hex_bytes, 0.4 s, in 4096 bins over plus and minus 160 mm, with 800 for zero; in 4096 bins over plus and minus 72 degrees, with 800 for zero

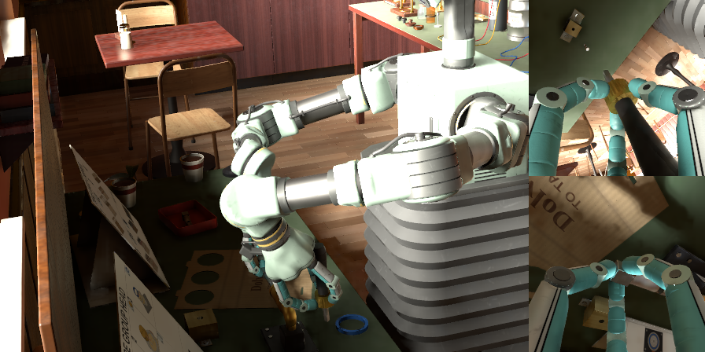R -57 861 1602, 3 99 -11, 26 -12 -96, 11, tips 0 -9 145, 14 7 146, -14 7 146. L 46 732 1250, 46 86 20, 6 -25 97, 26, tips 0 22 146, 15 -8 144, -21 -11 146. Base. Camera 952, -3 37 93, 100 7 0

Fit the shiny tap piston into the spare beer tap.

7FC82F800800800800EF180D7FF8007F38027F3800800800800800800800800800EBA8008008008008008007F47FF80C800800800
